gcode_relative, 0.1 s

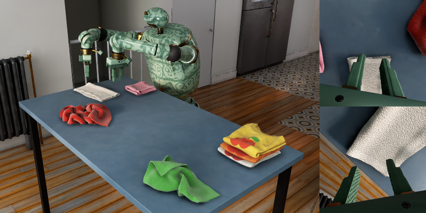R 672 -95 893, 9 3 -100, 44 90 6, 45. L 659 213 938, 3 -11 -99, 99 -10 4, 25. Base. Camera 1630 1733 1553, -59 -70 -40, -77 64 0

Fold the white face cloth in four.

T1 G91 G1 X1.1 Y0.8 Z-3.8 A-0.3 B-1.1 C3.8 S44.5
